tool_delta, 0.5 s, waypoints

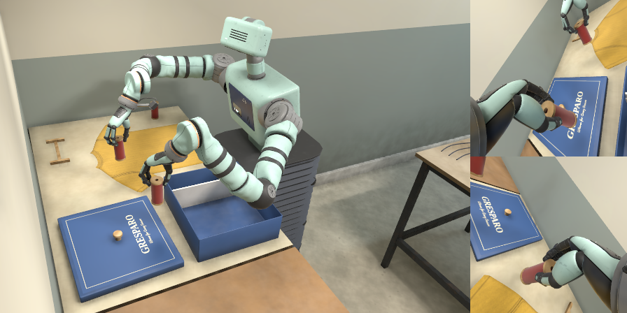R -323 727 1150, 0 100 0, -62 0 -78, 25, tips 13 21 104, 17 57 105, 3 62 105. L -160 703 913, -1 100 0, 100 1 -8, 27, tips 12 -20 104, 18 -59 105, 3 -61 105. Base. Camera 923, 5 55 83, 100 -8 0

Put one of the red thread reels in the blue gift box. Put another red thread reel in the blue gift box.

R637431503501501492485t502519495i500489497m501492498 L480595502499501507485t502483495i499511497m501508498 B500500500
